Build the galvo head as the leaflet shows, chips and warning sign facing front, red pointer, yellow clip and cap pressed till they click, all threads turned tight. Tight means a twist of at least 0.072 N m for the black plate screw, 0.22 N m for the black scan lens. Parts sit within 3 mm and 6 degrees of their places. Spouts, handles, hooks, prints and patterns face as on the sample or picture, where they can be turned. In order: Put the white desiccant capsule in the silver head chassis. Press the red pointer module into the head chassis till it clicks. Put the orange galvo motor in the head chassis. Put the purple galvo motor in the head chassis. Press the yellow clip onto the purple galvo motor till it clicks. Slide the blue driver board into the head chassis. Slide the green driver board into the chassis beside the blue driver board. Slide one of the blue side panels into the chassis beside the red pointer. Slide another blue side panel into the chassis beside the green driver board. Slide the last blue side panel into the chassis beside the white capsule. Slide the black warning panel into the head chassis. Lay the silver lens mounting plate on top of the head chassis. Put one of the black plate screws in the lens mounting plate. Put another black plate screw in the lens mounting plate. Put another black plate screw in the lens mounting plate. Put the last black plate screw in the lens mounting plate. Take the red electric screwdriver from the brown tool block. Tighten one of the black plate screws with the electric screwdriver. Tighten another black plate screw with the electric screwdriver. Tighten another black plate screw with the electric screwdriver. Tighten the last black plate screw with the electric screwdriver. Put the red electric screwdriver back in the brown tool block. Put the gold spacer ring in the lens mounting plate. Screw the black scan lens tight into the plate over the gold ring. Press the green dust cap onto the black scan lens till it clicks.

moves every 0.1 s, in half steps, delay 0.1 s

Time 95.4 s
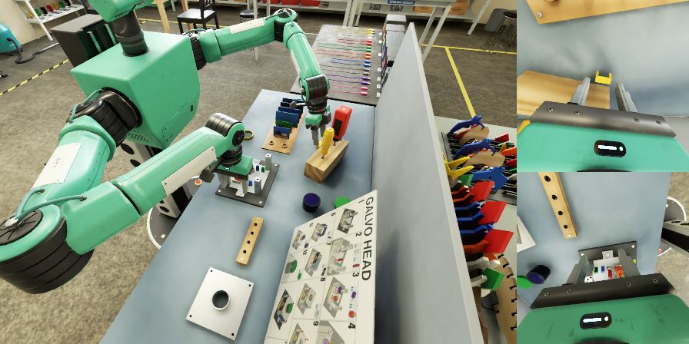C549 R483642353500600501406500533070e416581285 L561658428519597484559501581050e529584526

R489500398
R490500397
R490500397500502500500e435518490
R491502399e440510494
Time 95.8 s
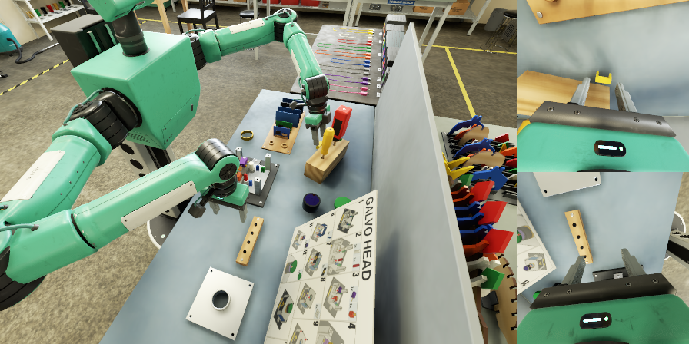C549 R481642329500600500406500533070e399586281 L561658428519597484559501581050e529584526

R489512400 Le501496496
R490522402
R491534403
R493546409
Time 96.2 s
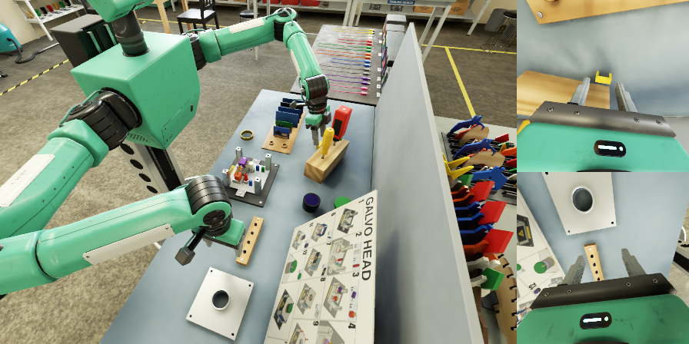C549 R478646307499600501406499534070e389589281 L561658428520597484559501581050e529583526

R494548419
R493544432
R494532453
R497516474499500498500
